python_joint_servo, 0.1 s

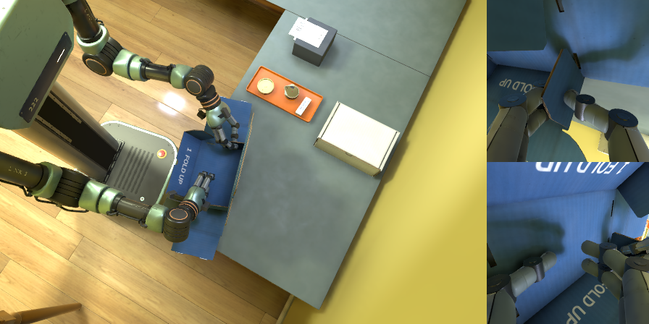R joints 17 -4 77 40 -90 -91, 511 -50 30, 3 68 -73, -7 73 68, 27, tips 0 -21 144, 12 23 147, -12 23 147. L joints -1 -9 101 18 -65 -102, 545 103 53, 58 -40 -72, 23 92 -32, 0, tips 0 4 142, 12 -11 149, -12 -9 146. Torso joints 759. Base. Camera 713 -256 1198, -10 26 -96, 94 34 -1
right.servo_j([0.288, -0.064, 1.343, 0.691, -1.579, -1.590])
right.gripper.move(0.027)
right.move_thumb(0.000, -0.021, 0.144)
right.move_index(0.012, 0.023, 0.147)
right.move_middle(-0.012, 0.023, 0.147)
left.servo_j([-0.010, -0.151, 1.768, 0.318, -1.136, -1.782])
left.gripper.move(0.000)
left.move_thumb(0.000, 0.004, 0.142)
left.move_index(0.012, -0.011, 0.149)
left.move_middle(-0.012, -0.009, 0.146)
torso.move(0.759)
base.move(0.000, 0.000, 0.000)

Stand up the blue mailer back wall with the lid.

right.servo_j([0.291, -0.061, 1.305, 0.694, -1.553, -1.610])
right.gripper.move(0.057)
right.move_thumb(0.000, -0.051, 0.148)
left.servo_j([-0.028, -0.159, 1.760, 0.321, -1.125, -1.805])
left.move_thumb(0.000, -0.012, 0.135)
left.move_index(0.012, 0.009, 0.139)
left.move_middle(-0.012, 0.006, 0.139)
torso.move(0.758)
